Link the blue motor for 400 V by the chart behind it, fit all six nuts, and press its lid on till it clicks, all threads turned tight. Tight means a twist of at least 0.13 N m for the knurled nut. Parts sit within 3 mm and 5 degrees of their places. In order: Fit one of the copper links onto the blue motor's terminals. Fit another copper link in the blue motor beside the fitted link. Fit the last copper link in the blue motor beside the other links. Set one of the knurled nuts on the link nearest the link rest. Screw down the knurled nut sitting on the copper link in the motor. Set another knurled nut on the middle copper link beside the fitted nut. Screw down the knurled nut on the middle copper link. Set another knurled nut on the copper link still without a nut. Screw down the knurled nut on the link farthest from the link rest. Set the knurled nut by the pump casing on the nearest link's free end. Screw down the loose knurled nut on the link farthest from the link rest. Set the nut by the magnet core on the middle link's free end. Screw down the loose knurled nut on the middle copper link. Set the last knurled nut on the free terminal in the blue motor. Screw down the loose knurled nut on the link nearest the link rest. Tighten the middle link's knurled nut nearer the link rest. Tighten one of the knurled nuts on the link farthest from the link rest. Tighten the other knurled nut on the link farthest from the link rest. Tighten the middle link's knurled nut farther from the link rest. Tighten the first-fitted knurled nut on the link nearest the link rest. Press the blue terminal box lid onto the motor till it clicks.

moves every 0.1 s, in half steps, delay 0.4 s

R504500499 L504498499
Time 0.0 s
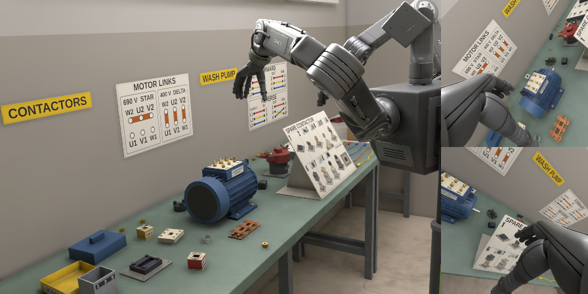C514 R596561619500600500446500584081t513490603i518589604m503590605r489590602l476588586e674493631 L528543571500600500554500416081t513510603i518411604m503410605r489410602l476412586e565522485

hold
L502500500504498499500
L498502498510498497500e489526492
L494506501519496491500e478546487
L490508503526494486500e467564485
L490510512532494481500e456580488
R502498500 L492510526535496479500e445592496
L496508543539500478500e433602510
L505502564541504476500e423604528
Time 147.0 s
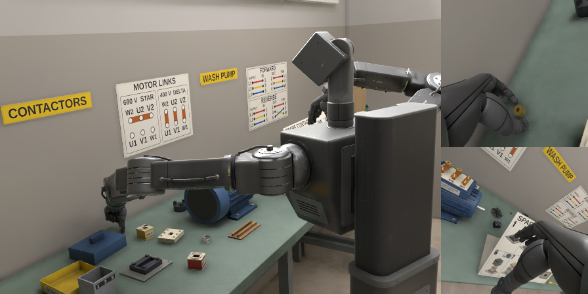C514 R588577621500600500446500584081t513490603i518589604m503590605r489590602l476588586e674552595 L413649592500600500538500408015t512480604i512442605m505463562r491466556l482467550e455581508

Lt500496500i501506500
Lt500499500i500502500
Lt501494498i501506498r500500499
Lt501489497i501510496m500500497r500500497l500500498
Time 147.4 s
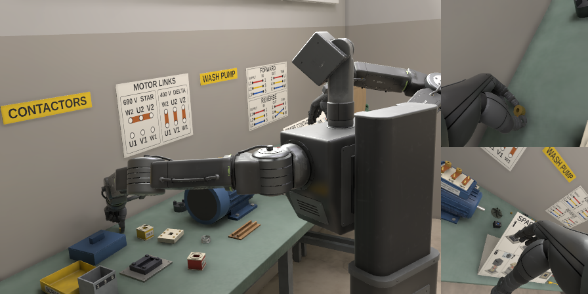C514 R588577621500600500446500584081t513490603i518589604m503590605r489590602l476588586e674552595 L413649592500600500538500408008t513476604i513447606m505463562r491466556l482467550e455581509

Lt501487496i502512495
hold
L504486497t501486496i502512496m500500497r500500498l501500498
L504464499r500500498
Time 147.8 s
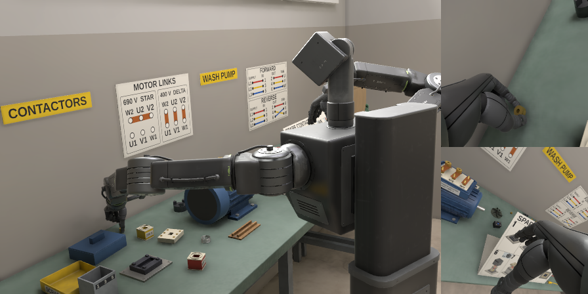C514 R588577621500600500446500584081t513490603i518589604m503590605r489590602l476588586e674552595 L413648592500600500538500408007t513475604i513449606m505463562r491466555l482467550e455581509

Re500498500 L519436507500498500500m500500497r500500498l501499498e499460492
L545414520500494500500e499442494
L571402532500492500500t502487496m500500498r500500498l500500498e502430500
L591404539500490500500e507430503
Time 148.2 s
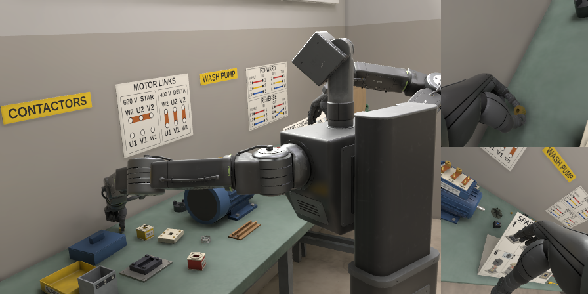C514 R588577621500600500446500584081t513490603i518589604m503590605r489590602l476588586e674552595 L413647593500600500538500408006t512474604i513450605m506463558r492466552l482467547e454580508

L602410546500490500500m500500498r500499498l500500498e510436515
L608414549500490500500e514442524
L610416548500490498500e519440530
L611418550500490498500m500499498r500499499l500499499
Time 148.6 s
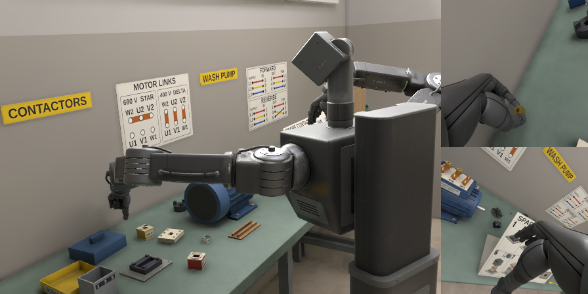C514 R588577621500600500446500584081t513490603i518589604m503590605r489590602l476588586e674552595 L421634596500600500541500409006t512474604i513449605m506463556r492467550l482466545e455569507

L610418548500490498500
L611420550500492500500
L611418550500492500500
L611420550500492500500r500499499e543444556
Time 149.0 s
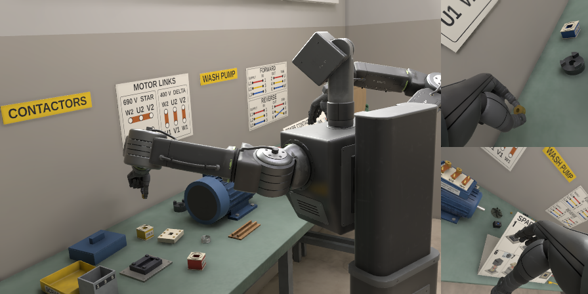C514 R588577621500600500446500584081t513490603i518589604m503590605r489590602l476588586e674552595 L440619605500600500547500412006t513474604i513449605m506463554r492465548l482466543e457559511

L610420548500490500500
L610418548500490500500
L610418548500490500500
L608418549500490500500
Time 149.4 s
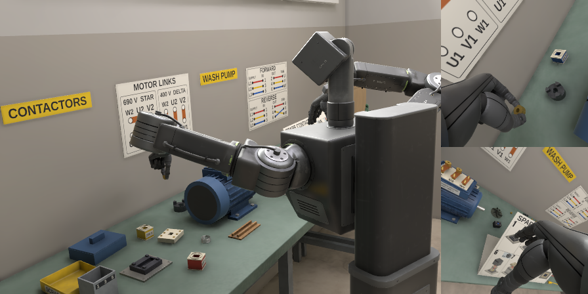C514 R588577621500600500446500584081t513490603i518589604m503590605r489590602l476588586e674552595 L456607613500600500551500414006t513474604i513449605m506462552r492465548l482465543e462551518

L611420550500490498500e572456564
L609420551502490500500
L611430550502492500500
L615450552500492500500
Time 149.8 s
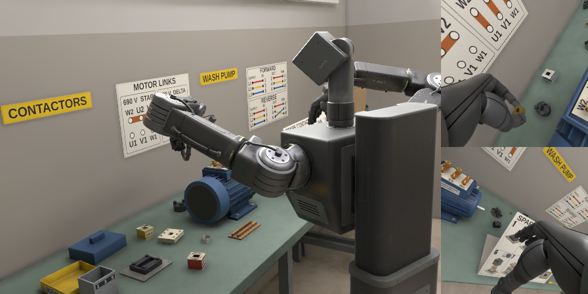C514 R588577621500600500446500584081t513490603i518589604m503590605r489590602l476588586e674552595 L476593622500600500556500417006t513474604i513449605m506462552r492464547l482465543e472543528

L602496544500492500500
L576554533500490500500e553514555
L543590518502490500500e526526539
L519594505e508528527
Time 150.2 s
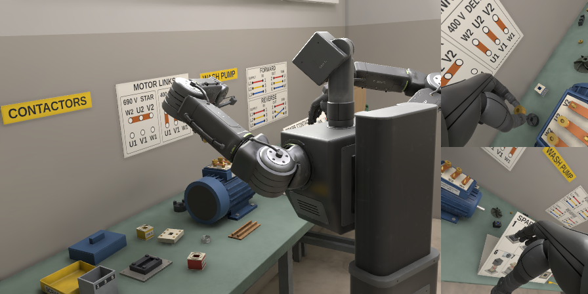C514 R588577621500600500446500584081t513490603i518589604m503590605r489590602l476588586e674552595 L492582630500600500560500420006t513474604i513449605m506462552r492464547l482465543e485537539

L506572499
L501540496500498500500
hold
hold
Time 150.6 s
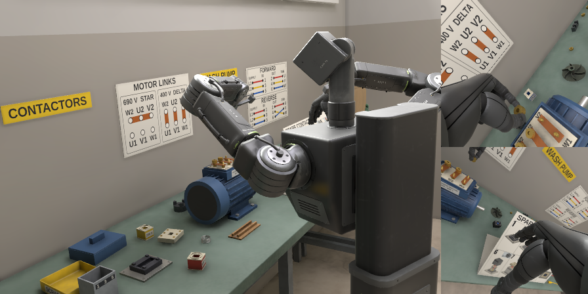C514 R588577622500600500446500584081t513490603i518589604m503590605r489590602l476588586e674552595 L504590635500600500564500423006t513474604i513449605m506462552r492464547l482465543e491540546

hold
L500498498
hold
L497502496
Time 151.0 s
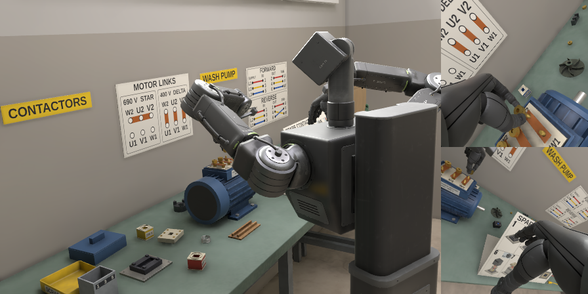C514 R588577621500600500446500584081t513490603i518589604m503590605r489590602l476588586e674552595 L505597635500600500565500424006t513474604i513449605m506462552r492464547l482465543e491541548

L497508494
L497510494
L497512496
L499510496
L499510496
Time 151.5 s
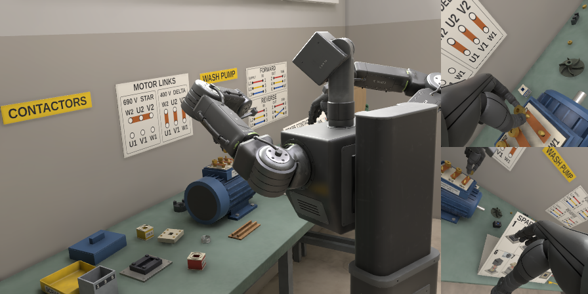C514 R588577622500600500446500584081t513490603i518589604m503590605r489590602l476588586e674552595 L505597635500600500565500424006t513474604i513449605m506462552r492464547l482465543e491542548

L499508496
L500508498
L500506498502492500500
L500506498502482500500
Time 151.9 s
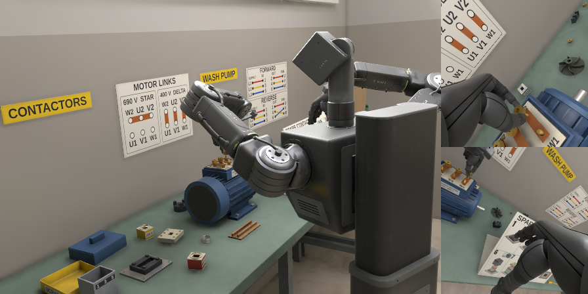C514 R588577622500600500446500584081t513490603i518589604m503590605r489590602l476588586e674552595 L504599635500600500565500424006t513474604i513449605m506462552r492464547l482465543e490542548

L499504496500472500500
L499504496500466500500
L499502496500464500500
L499502496500464500500e531502520
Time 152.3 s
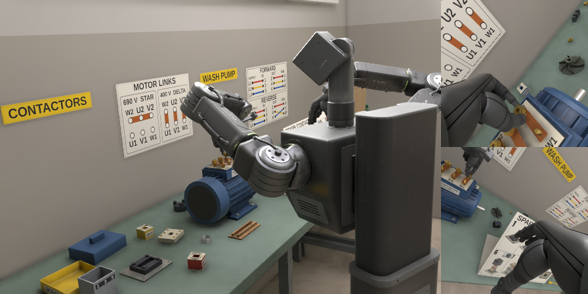C514 R588577621500600500446500584081t513490603i518589604m503590605r489590602l476588586e674552595 L504601635500600500569500428006t513474604i513449605m506462552r492464547l482465543e491543548

L499502496500464500500
L499502496500464500500e537500521
L499502496500464500500
L499502496500466500500
